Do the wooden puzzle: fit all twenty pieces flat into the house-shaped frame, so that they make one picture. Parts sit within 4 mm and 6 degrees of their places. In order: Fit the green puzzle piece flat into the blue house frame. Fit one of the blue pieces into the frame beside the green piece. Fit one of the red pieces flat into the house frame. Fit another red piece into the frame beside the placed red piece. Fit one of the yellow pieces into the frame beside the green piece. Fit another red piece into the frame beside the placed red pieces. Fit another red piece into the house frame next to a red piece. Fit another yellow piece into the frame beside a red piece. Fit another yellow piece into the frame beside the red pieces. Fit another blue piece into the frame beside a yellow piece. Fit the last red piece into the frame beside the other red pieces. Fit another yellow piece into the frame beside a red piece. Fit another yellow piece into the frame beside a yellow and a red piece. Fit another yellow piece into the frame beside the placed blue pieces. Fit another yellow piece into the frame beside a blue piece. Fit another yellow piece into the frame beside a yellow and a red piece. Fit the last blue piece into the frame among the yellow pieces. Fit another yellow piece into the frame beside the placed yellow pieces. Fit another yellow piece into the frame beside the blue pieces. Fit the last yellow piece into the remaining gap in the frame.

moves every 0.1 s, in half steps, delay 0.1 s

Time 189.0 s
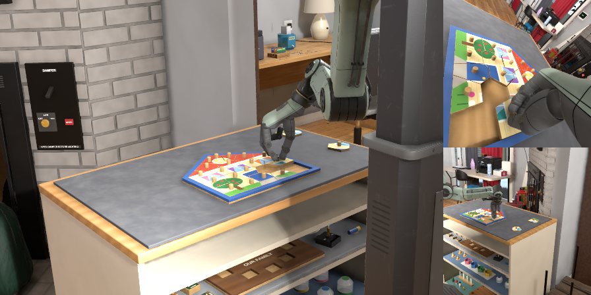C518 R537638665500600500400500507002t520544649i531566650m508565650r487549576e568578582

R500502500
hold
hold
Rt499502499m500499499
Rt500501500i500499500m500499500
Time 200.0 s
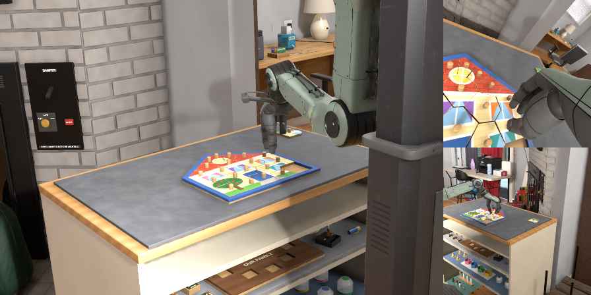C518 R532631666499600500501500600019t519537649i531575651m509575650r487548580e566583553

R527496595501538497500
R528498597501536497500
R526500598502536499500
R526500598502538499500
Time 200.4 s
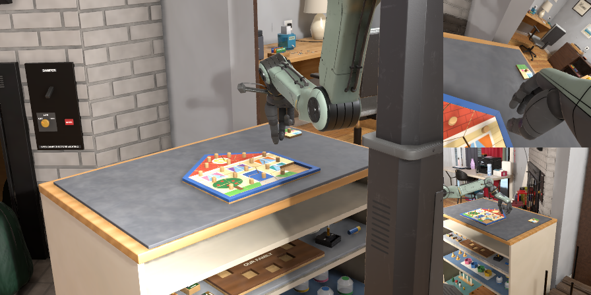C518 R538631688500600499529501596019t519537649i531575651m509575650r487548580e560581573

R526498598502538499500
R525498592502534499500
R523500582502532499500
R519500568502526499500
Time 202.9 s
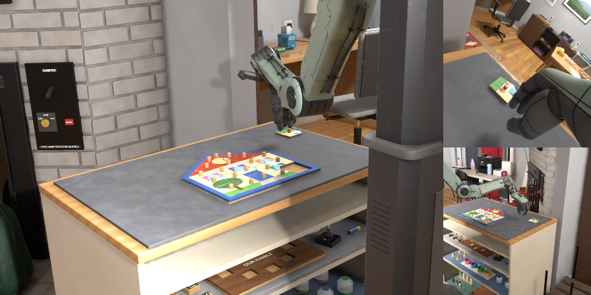C518 R546630718500600501565500576019t519537649i531575651m509575650r487548580e552582609

Re499534507
Re498532510
Re498532510
Re498532510
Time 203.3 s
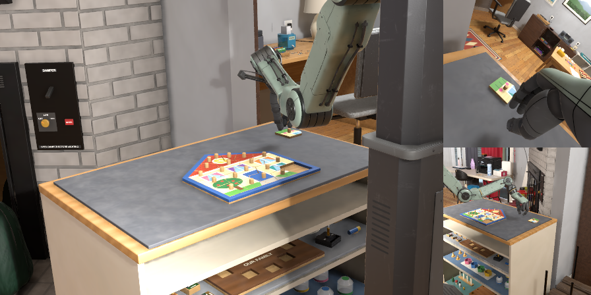C518 R546630718500600501565500576019t519537649i531575651m509575650r487548580e552589610

Re498532510
Re498530510
R500500500e498524510
Re499516507
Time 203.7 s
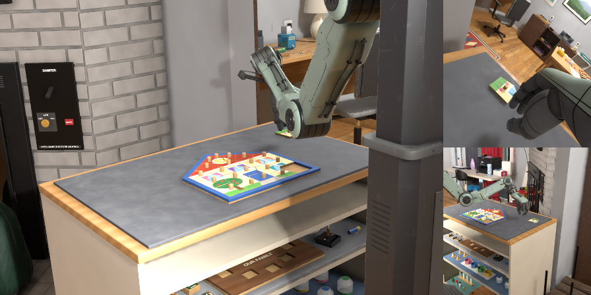C518 R546630718500600501565500576019t519537649i531575651m509575650r487548580e551597612

R500502500
Re499506503
hold
hold
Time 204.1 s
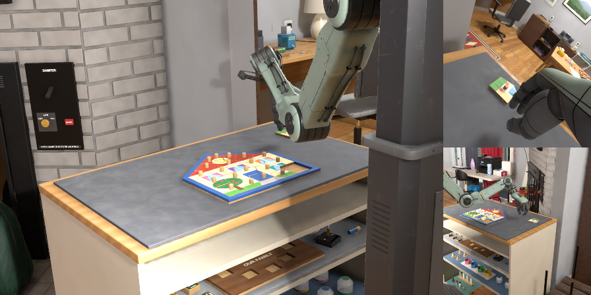C518 R546630718500600501565500576019t519537649i531575651m509575650r487548580e551599612

hold
hold
R504502514498506501500
R509502529497512499500
R511506545499516498500
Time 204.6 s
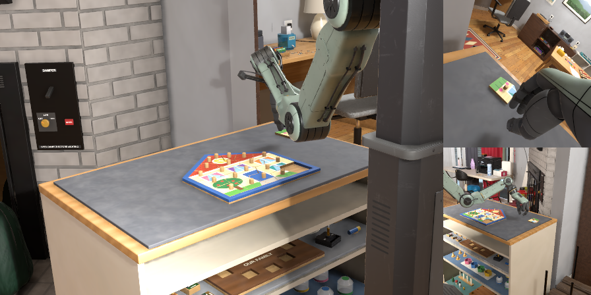C518 R547631719500600500566500575019t519537649i531575651m509575650r487548580e551598614

R514512555500520500500
R515512554500522500500
R515508548502518499500
R513506544502516499500
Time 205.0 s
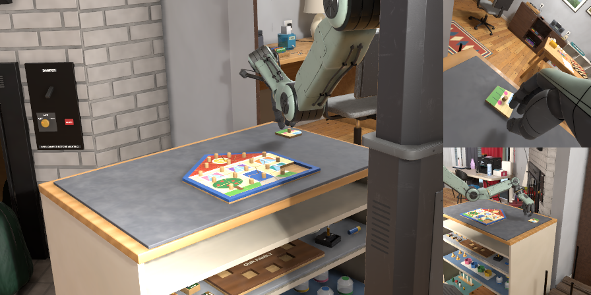C518 R549633730500600499576501565019t519537649i531575651m509575650r487548580e549587625

R512506541502516499500
R509510535503514501500
R507512525503510501500
R503506512
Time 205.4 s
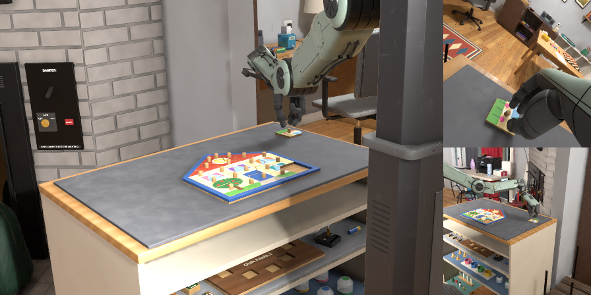C518 R552635739500600499583500555019t519537649i531575651m509575650r487548580e548573635

hold
R499500498500500500500
hold
hold
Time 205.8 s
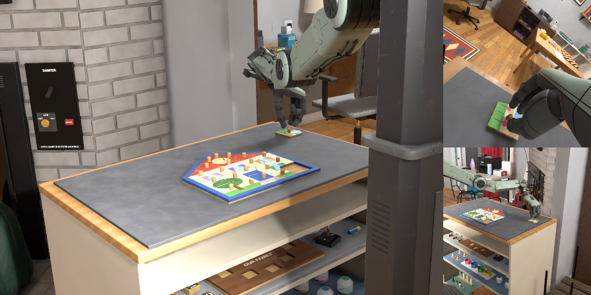C518 R552635741500600500584500554019t519537649i531575651m509575650r487548580e548569637

R501512502
R502522499t501504500i500496500m500498500
R502522499t501507500i500493500m500494500
R500516500t501507500i500493500
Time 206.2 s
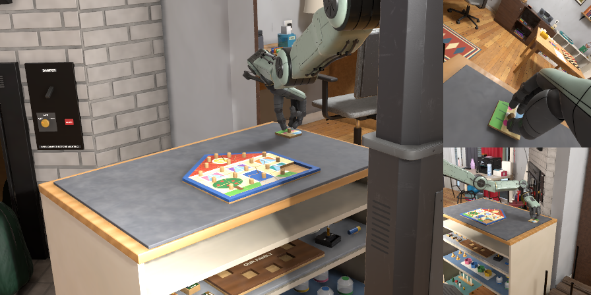C518 R552638741500600499584500554018t519538649i531575651m509575650r487548580e548569638

R498508501t500506499i500492499m500494499
R498504501t500506499i500493499m500494499
Rt500506500i499494500m500495500
Rt500503499i499499500m499499500r500500499
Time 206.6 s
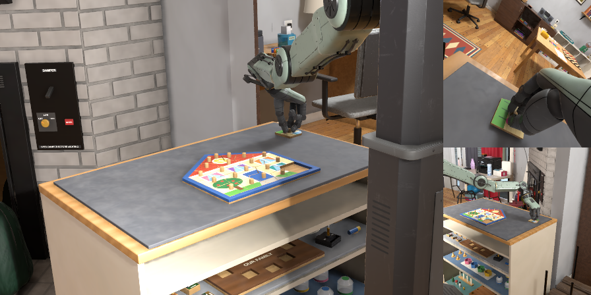C518 R552640741500600500584500554003t520545649i532566650m509568650r487548580e548567638

Ri499500499r500500498
Rr500500497
R502498499
R502492499
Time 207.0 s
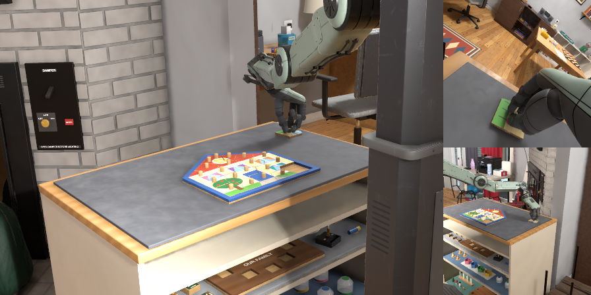C518 R552640741500600500584500554002t519545649i531566650m508568650r487548578e548567638

R500482500
R500474500
R498472496500494500500m500499499r500501499
R500474491500488500500
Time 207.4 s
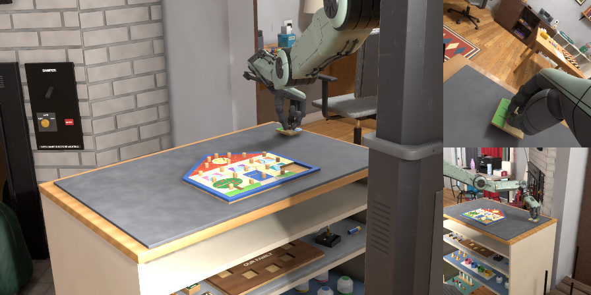C518 R553637741500600500584500554003t519545649i531566650m508568650r487548577e548569638

R502478486500480500500
R501480482500474500500
R502486479500470500500
R503492477500466500500
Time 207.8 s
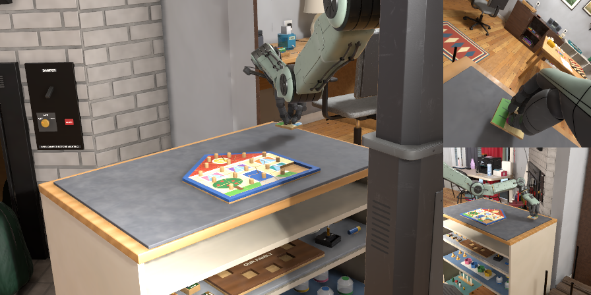C518 R553632738500600500576500565002t519545649i531566650m508568650r487549576e550580631

R502498475500464500500
R500500476500466500500
R501500478500468500500
R503500481500472500500
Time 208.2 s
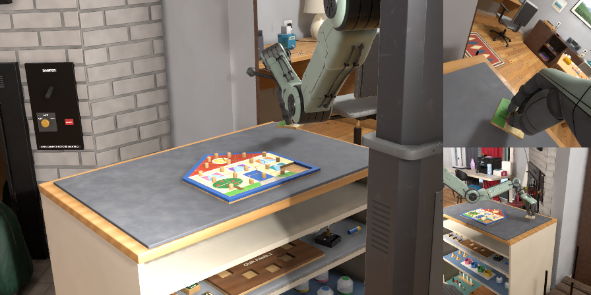C518 R553631733500600500556500583002t519545649i531566650m508568650r487549576e554591622

R502500486498480501500
R500500491498486501500
hold
hold
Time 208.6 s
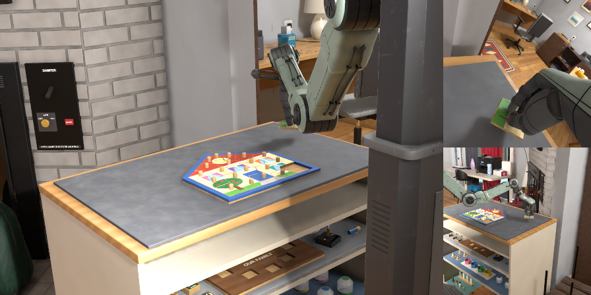C518 R553631729500600500541500591002t519545649i531566650m508568650r487549576e557596618

hold
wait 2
Re501496497
Re500490496
R499502498e502486495
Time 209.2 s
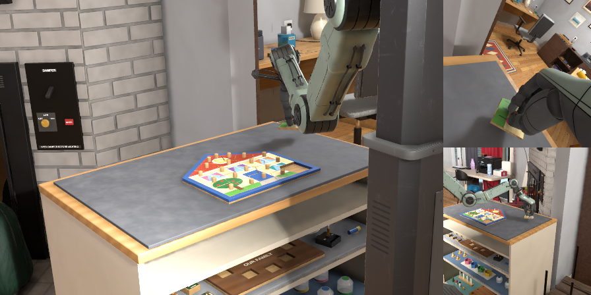C518 R553631729500600500541500591002t519545649i531566650m508568650r487549576e557596618

Re501484493
Re501480493
Re502476495
Re501474493
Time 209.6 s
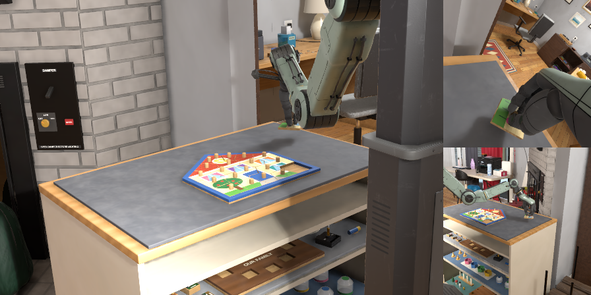C518 R553631729500600500541500591002t519545649i531566650m508568650r487549576e557592617

Re501472493
Re501468493
Re502464495
Re502464495
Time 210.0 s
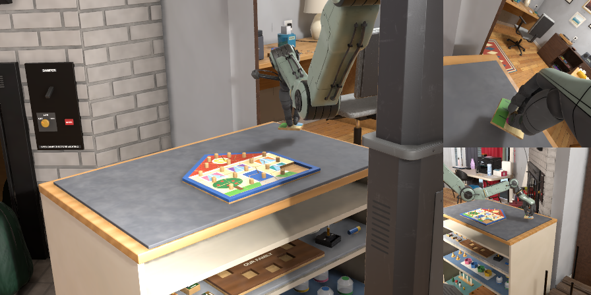C518 R553631729500600499541500591002t519545649i531566650m508568650r487549576e558585616

Re502464495
Re501464497
Re501464497
Re501464497
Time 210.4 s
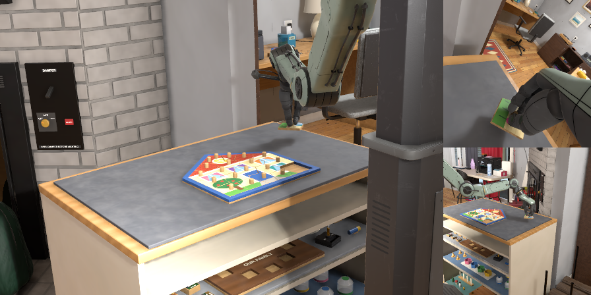C518 R553631729500600499541501591002t519545649i531566650m508568650r487549576e558577615

Re502462499
Re500460500
Re501458502
Re501458502
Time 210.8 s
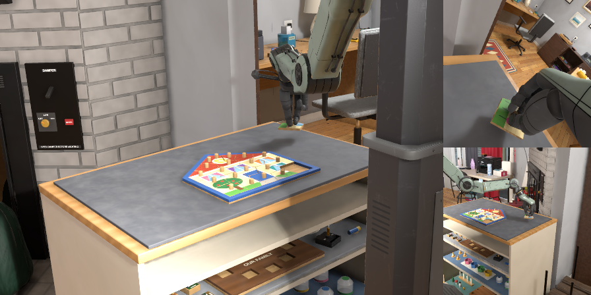C518 R553631729500600499541500591002t519545649i531566650m508568650r487549576e558568615

Re500458504
Re500456504
Re499454507
Re500452509
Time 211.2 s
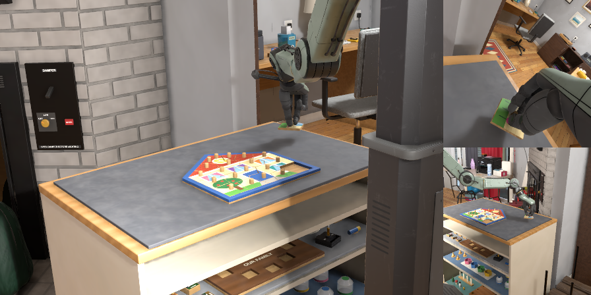C518 R553631729500600499541500591002t519545649i531566650m508568650r487549576e558558616

Re500456509
R500498500e500466509
Re501474506
R500498500e500480504
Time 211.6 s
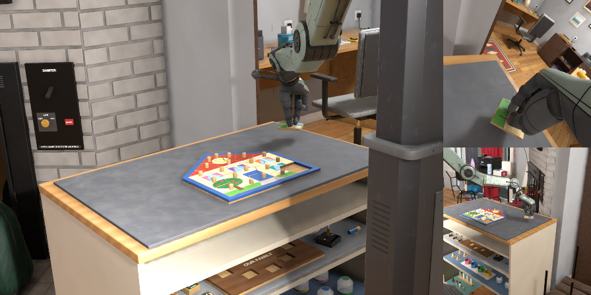C518 R553631729500600499541500591002t519545649i531566650m508568650r487549576e557549619

Re500486504
hold
hold
hold
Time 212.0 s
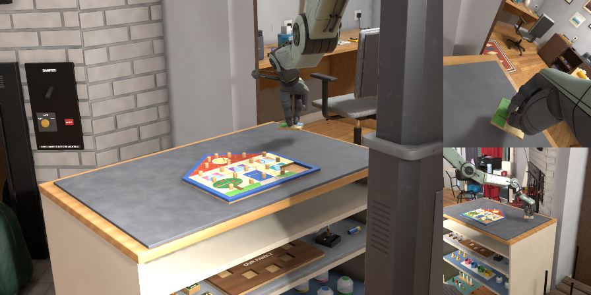C518 R553631729500600500541500591002t519545649i531566650m508568650r487549576e557545620

R499498494501494502500
R500496485501486502500
R499498474500478500500
R497498469502472499500
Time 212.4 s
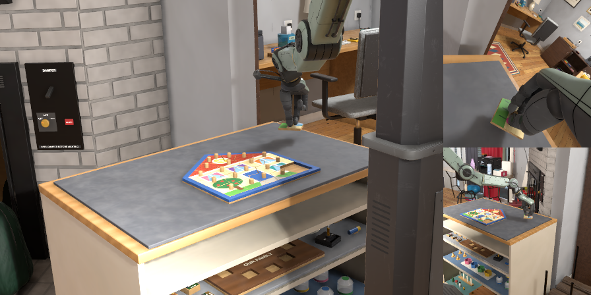C518 R553630727500600500534500594002t519545649i531566650m508568650r487549576e558549616

R497498464502466499500
R496500462500462500500
R497500460498462501500
R497500460499462503500
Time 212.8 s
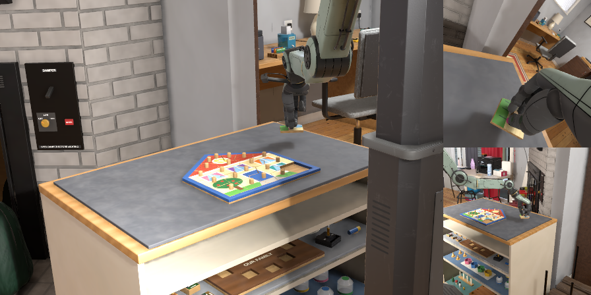C518 R552630719501600500508500600002t519545649i531566650m508568650r487549576e562557605

R497500460501462502500
R497500460500462500500
R497500460498462501500
R497500460498462501500
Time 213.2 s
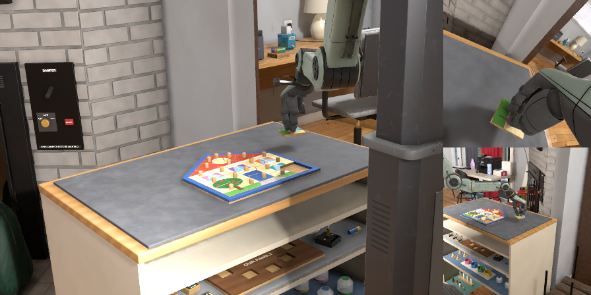C518 R552630710500600501479499598002t519545649i531566650m508568650r487549576e566562596

R497502460498462501500
R497500460500462500500
R497500460500462500500
R497500460498464501500
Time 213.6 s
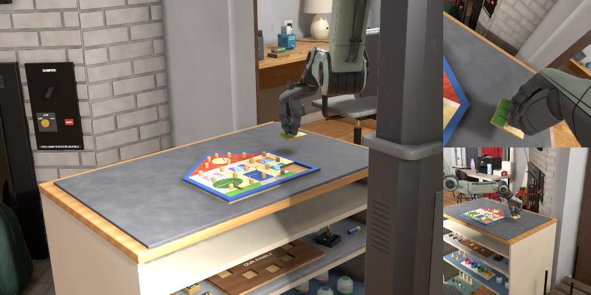C518 R551630701500600501451499587002t519545649i531566650m508568650r487549576e568565591

R497502460498464501500
R498500461498462501500
R498500461498462501500
R497500460498462501500
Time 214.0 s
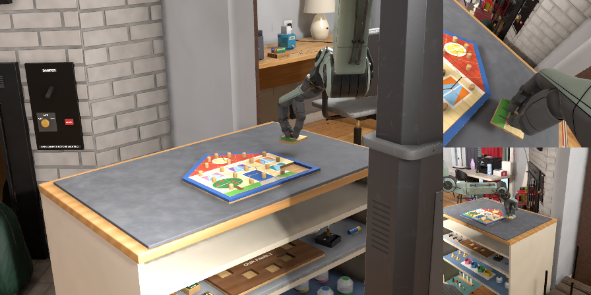C518 R550630692500600501428499570002t519545649i531566650m508568650r487549576e570566588

R499502459497462499500
R497500460497462499500
R497500460498462501500
R497500460498462501500
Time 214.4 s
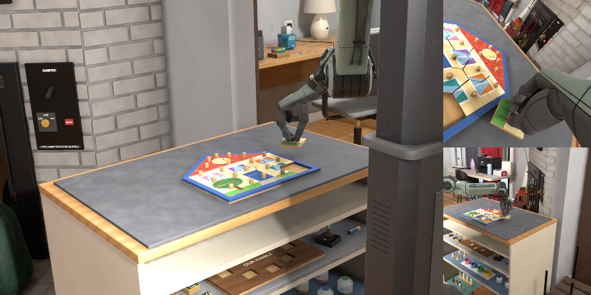C518 R550630683500600501411499546002t519545649i531566650m508568650r487549576e571566588

R497502460497462499500
R497500460497462499500
R497500460497462499500
R497500460498462501500
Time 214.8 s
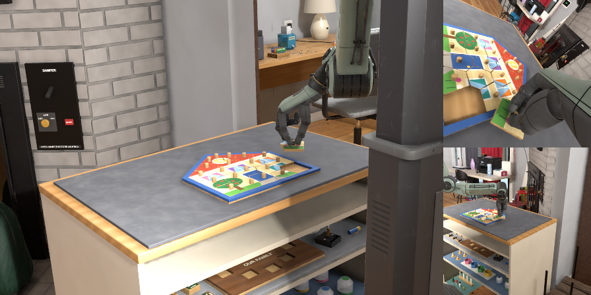C518 R549630674500600501402500518002t519545649i531566650m508568650r487549576e572566588

R497500460498462501500
R497502460499464498500
R497502460499464498500
R497500460497462499500
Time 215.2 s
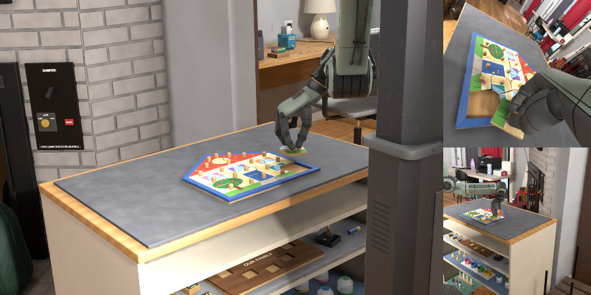C518 R549631665500600501401500489002t519545649i531566650m508568650r487549576e571566587

R497500460497462499500
R496500460498462501500
R497502464498466501500
R498506470499472498500
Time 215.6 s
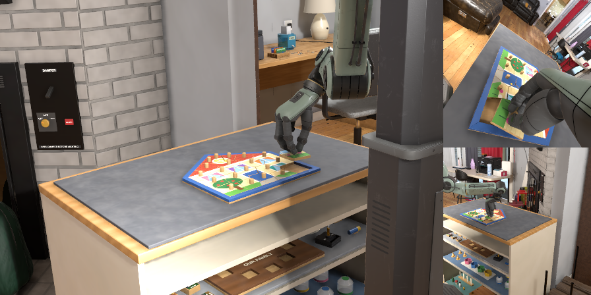C518 R548631656499600501408500461002t519545649i531566650m508568650r487549576e570567587

R497512477499480498500
R498518486498486501500
R500522491498492501500
R500520496499496498500
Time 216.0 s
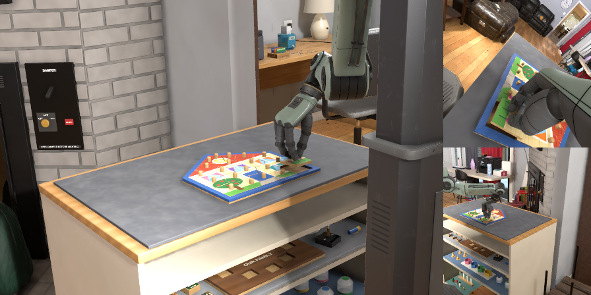C518 R548634651499600500415500448002t519545649i531566650m508568650r487549576e569567586

hold
R500502500500500500500
hold
hold
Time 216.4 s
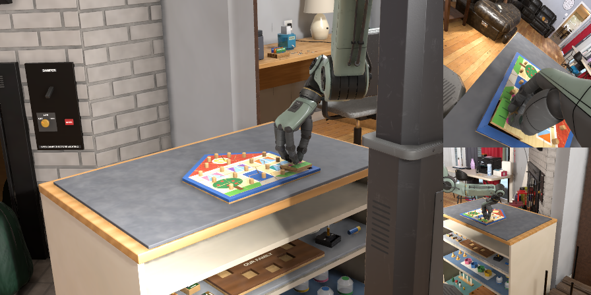C518 R548636651500600500415500447002t519545649i531566650m508568650r487549576e569567586

R501504502500496500500
R503508501500494500500
R503508501500496500500
R500508500
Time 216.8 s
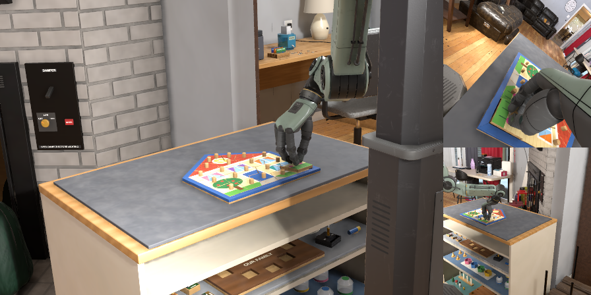C518 R548637651500600500417500445002t519545649i531566650m508568650r487549576e569566587

R500508500
R500506500
R500504500
R500504500
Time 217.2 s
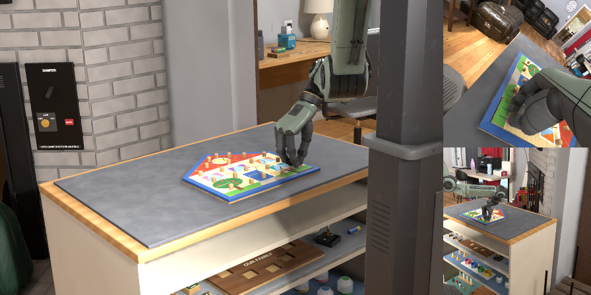C518 R548639651500600500417500445002t519545649i531566650m508568650r487549576e569566588

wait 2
R500500500
hold
Rt500501500
Ri500499500m500499500
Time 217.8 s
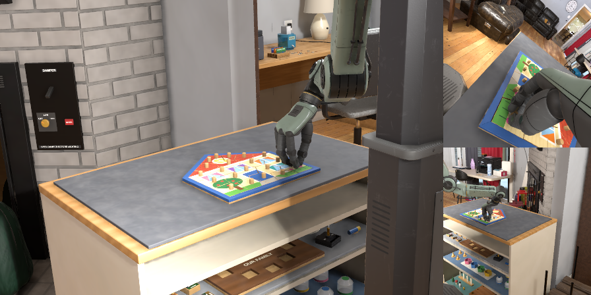C518 R548639651500600500417500445003t519545649i531566650m508568650r487549576e569566588

Rt500499500i500501500m500501500
hold
Rt500499500i500501500m500501500
Rt500498500i500502500m500502500
Rt500496500i500504500m500504500
Rt500495500i500506500m500505500
Ri500504500m500503500
Ri500501500m500501500
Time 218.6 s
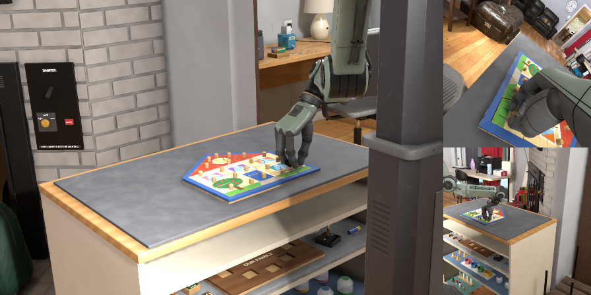C518 R548639651500600500417500445011t519541649i531571650m508573650r487549576e569566588

R500498500m500499500
R500492500
R499486498i500501500r500500502
R499480498r500499503
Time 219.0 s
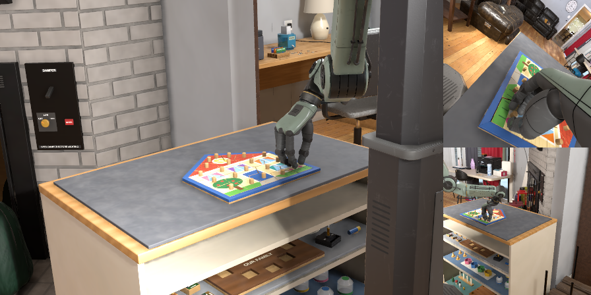C518 R548638651500600500417500445014t519539649i531572650m508573650r487549576e569566588

R499472498r500499503
R499464494500504500500
R498460486500512500500t500498500i500502500m501502500r500500501
R496462476500518500500t500495500i500505500m501505500
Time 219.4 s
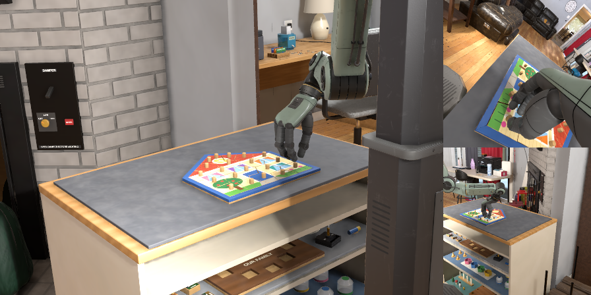C518 R548632650500600500416500446014t519539649i531573650m508573650r487548579e569567586

R492464468500524500500t500492500i500508500m500508500
R492462462500530500500t500490500i500510500m500510500
R490460458498532501500t500489500i500511500m500511500
R490460458498532501500t501490500i500510500m500510500
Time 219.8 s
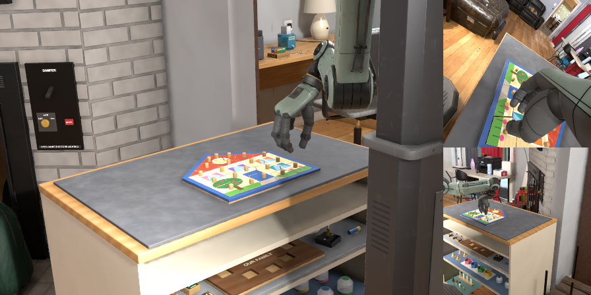C518 R547624644500600501408501462030t519532649i531581650m508581650r487549579e569571574

R490460458500532500500i500506500m500506500
R490460458500534500500
R492460458498534501500t500499500
R492460458499532503500
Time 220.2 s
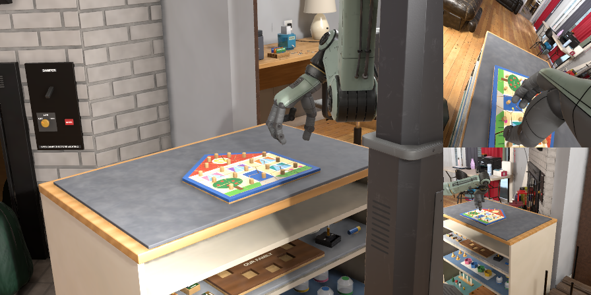C518 R545614635501600501401501486049t520522649i531590650m508590650r487549579e568573560

R491460460501532502500
R492462462500530500500
R492466466498526501500
R493476475498520501500
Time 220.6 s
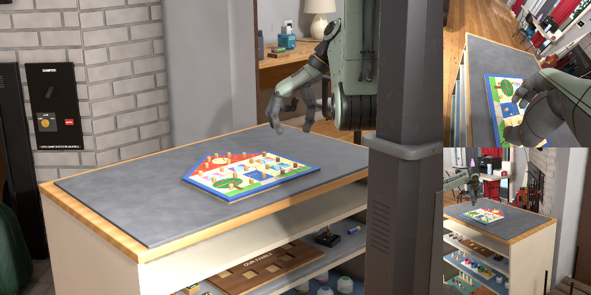C518 R543605626500600501401500510049t520522649i531590650m508590650r487549579e567574546

R497486484500514500500
R499494494500506500500
R499498498
hold
